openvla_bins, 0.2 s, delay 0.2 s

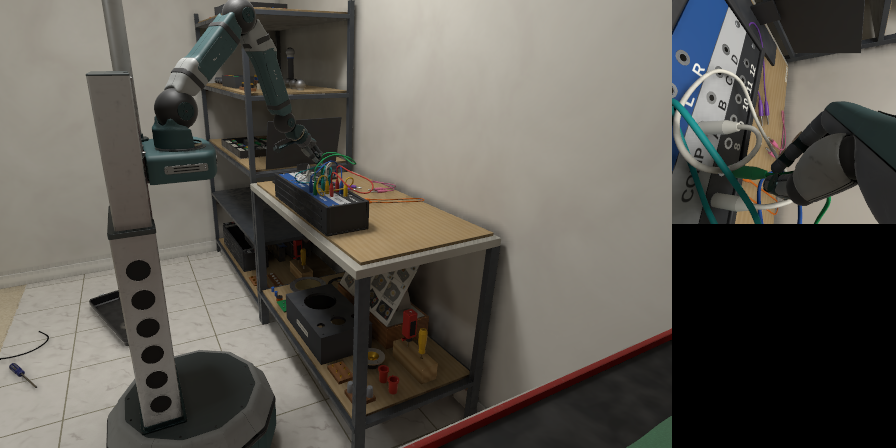R -56 -227 1680, 57 79 25, 14 -39 91, 0, tips 15 37 125, 16 56 126, 6 43 74. Base. Camera 1339, 0 -94 -35

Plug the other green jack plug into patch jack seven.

129 130 129 128 128 128 0 128 131 128 127 130 128 128 128 128 128 128 128
